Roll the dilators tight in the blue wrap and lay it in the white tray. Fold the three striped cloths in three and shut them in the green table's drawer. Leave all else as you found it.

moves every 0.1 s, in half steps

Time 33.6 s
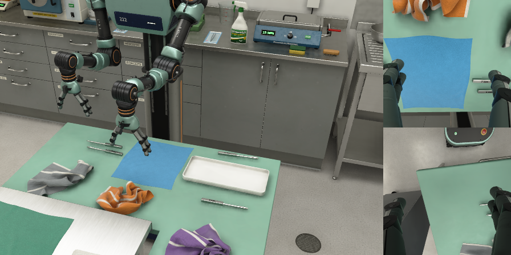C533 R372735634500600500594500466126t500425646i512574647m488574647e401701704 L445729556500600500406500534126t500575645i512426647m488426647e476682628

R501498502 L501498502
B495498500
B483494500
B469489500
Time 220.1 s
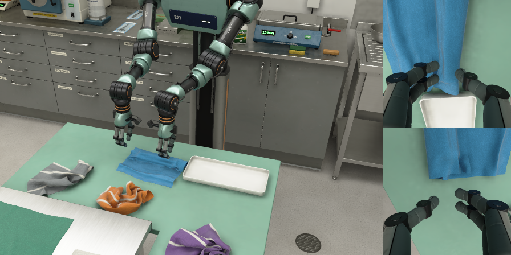C533 R434746591499600500459500409024t500479645i512520646m488520646e452678669 L479746572500600500541500591024t500521645i512480647m488480646e523678639

hold
hold
hold
hold
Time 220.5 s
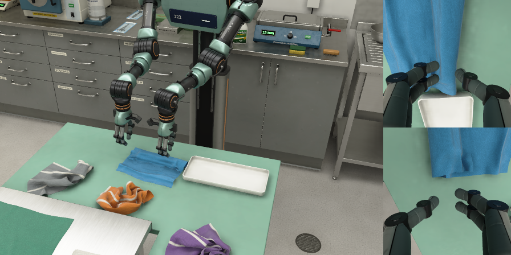C533 R434746592499600500459500409024t500479645i512520646m488520646e452678670 L479746573500600500541500591024t500521645i512480647m488480646e523678640

hold
L502498504t500504500i500496500m500496500
L501500506t500508500i500492500m500492500
L501504506
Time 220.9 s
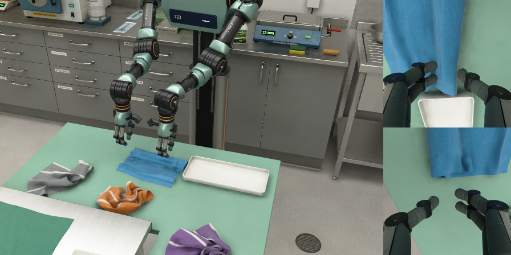C533 R434746592499600500459500409024t500479645i512520646m488520646e452678670 L479746573500600500541500591034t500526645i512475647m488476646e523679640

L501508506
L501514506
L501516506500502500500
L501516506
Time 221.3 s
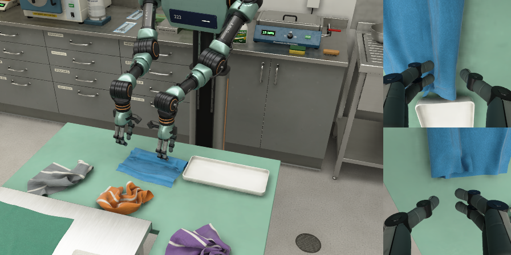C533 R434746592499600500459500409024t500479645i512520646m488520646e452678670 L479750574500600500542500591040t500529645i512472647m488472646e523679640

L500516504
L502516504
L501516502
L501518502
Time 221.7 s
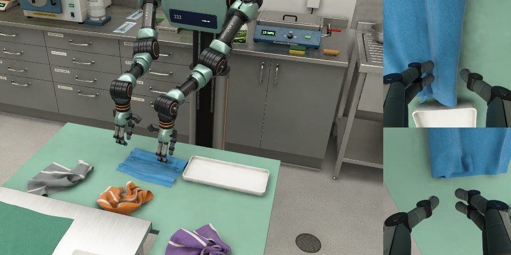C533 R434746592499600500459500409024t500479645i512520646m488520646e452678670 L479754574500600500542500591040t500529645i512472647m488472646e523678639

L502516504
L502514504
L501510502500500500500
L501506502
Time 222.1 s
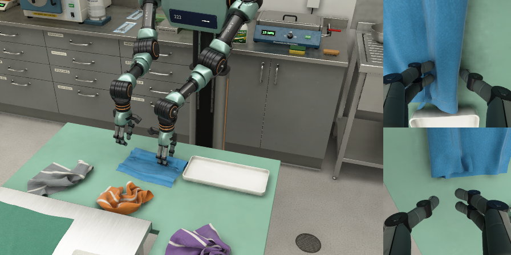C533 R434746592499600500459500409024t500479645i512520646m488520646e452678670 L479757574500600500542500591040t500529645i512472647m488472646e523677637

L502502504
L502500504
hold
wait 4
Lt500495500i500505500m500505500
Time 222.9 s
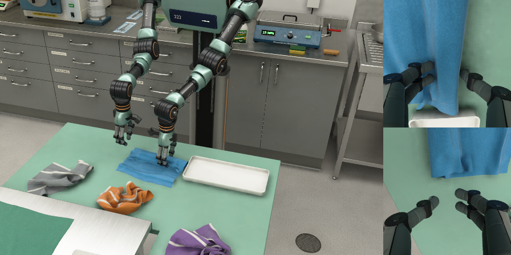C533 R434746592499600500459500409024t500479645i512520646m488520646e452678670 L479758574500600500542500591040t500529645i512472647m488472646e523676637

hold
Lt500495500i500505500
Lt500495500i500505500m500505500
Lt500495500i500505500m500505500
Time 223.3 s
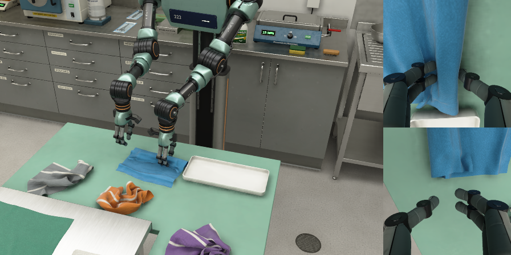C533 R434746592499600500459500409024t500479645i512520646m488520646e452678670 L479758574500600500542500591029t500523645i512477647m488477646e523676637

Lt500495500i500505500
Lt500495500i500506500m500505500
Lt500494500m500505500
Lt500498499i500507499
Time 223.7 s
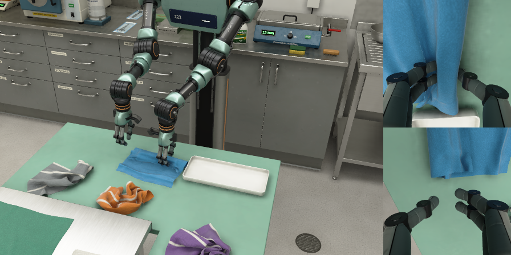C533 R434746592499600500459500409024t500479645i512520646m488520646e452678670 L479757574500600500542500591026t500522646i512479648m488480647e523676637

Li500503499m500507499
L502500504m500508499
hold
Lt500495499i500504499m500504499
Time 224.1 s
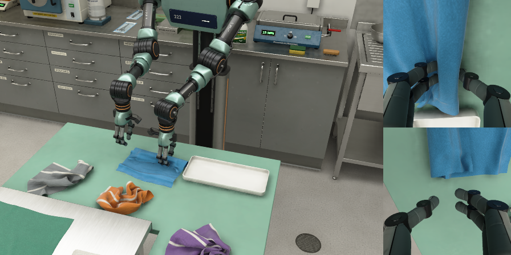C533 R434746592499600500459500409024t500479645i512520646m488520646e452678670 L479757574500600500542500591026t500524646i512480647m488482648e523676637

Lt500486495i500511496m500510496
Lt500477491i500517494m500517493
Lt500473488i500521492m500521491
hold
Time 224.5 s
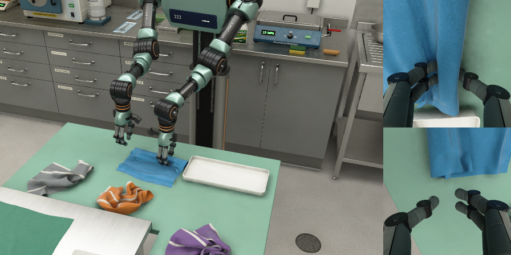C533 R434746592499600500459500409024t500479645i512520646m488520646e452678670 L479758574500600500542500591025t500523646i512481647m488482647e523676637

Lm500520492
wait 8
L502496504
hold
L502492504
L502488504
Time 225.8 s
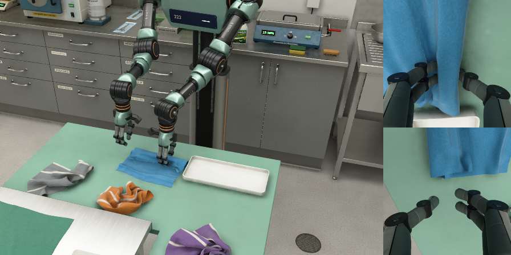C533 R434746592499600500459500409024t500479645i512520646m488520646e452678670 L479758574500600500542500591025t500523646i512481647m488482647e523677637

L502486504
L502486504
L502486504
L500486504
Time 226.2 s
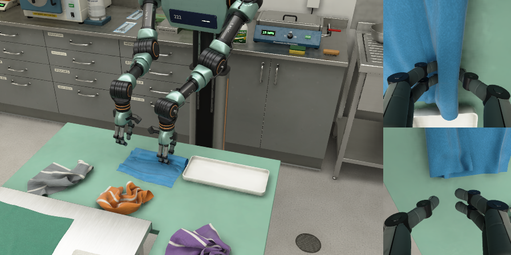C533 R434746592499600500459500409024t500479645i512520646m488520646e452678670 L479756574500600500542500591025t500523646i512481647m488482647e523678638

L502486504
L502488504
hold
hold
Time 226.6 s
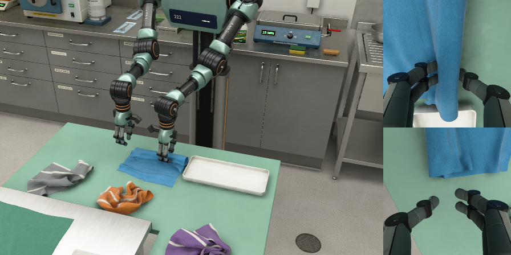C533 R434746592499600500459500409024t500479645i512520646m488520646e452678670 L479754574500600500542500591025t500523646i512481647m488482647e523678639

L501496502
hold
hold
hold
L502492504
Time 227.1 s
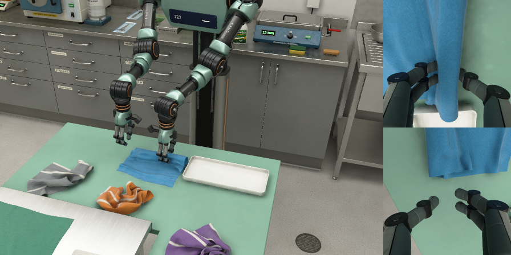C533 R434746592499600500459500409024t500479645i512520646m488520646e452678670 L479755574500600500542500591025t500523646i512481647m488482647e523678639

L502490504
L501488502
L501486502
L501482502
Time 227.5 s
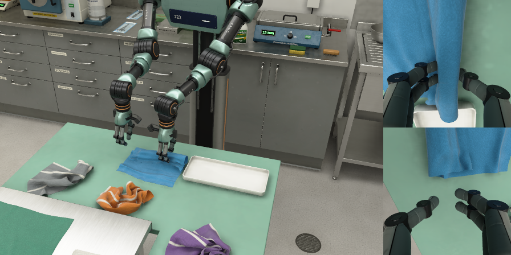C533 R434746592499600500459500409024t500479645i512520646m488520646e452678670 L479753574500600500542500591025t500523646i512481647m488482647e523678639

L502482504
L501480502
L501482502
L501482502
